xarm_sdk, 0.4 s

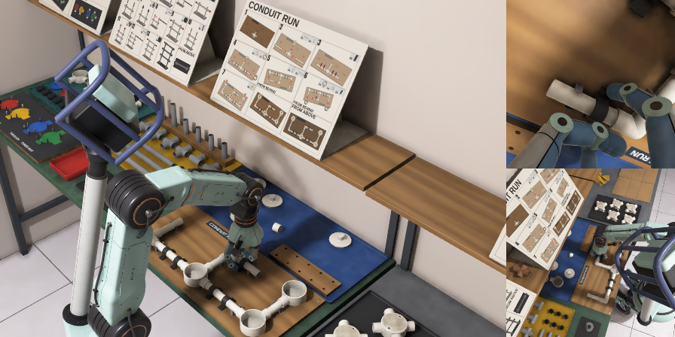R 359 109 34, 0 -1 -100, -37 93 -1, 44, tips 0 27 108, 29 12 150, -29 13 149. Base. Camera -87 -1115 1294, 29 76 -58, 93 -36 0
arm.set_servo_cartesian([359.2, 108.8, 34.1, -179.2, -0.2, -158.0])
arm.set_gripper_position(262)
arm.move_thumb(0.0, 26.7, 108.0)
arm.move_index(29.2, 12.3, 149.5)
arm.move_middle(-28.6, 13.1, 149.4)
base.move(0.0, 0.0, 0.0)

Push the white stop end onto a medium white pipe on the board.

arm.set_servo_cartesian([359.2, 108.9, 34.1, -179.1, -0.3, -158.0])
arm.set_gripper_position(255)
arm.move_thumb(0.0, 26.5, 108.3)
arm.move_index(27.1, 14.0, 148.5)
arm.move_middle(-26.2, 14.8, 147.7)
base.move(0.0, -0.1, 0.0)
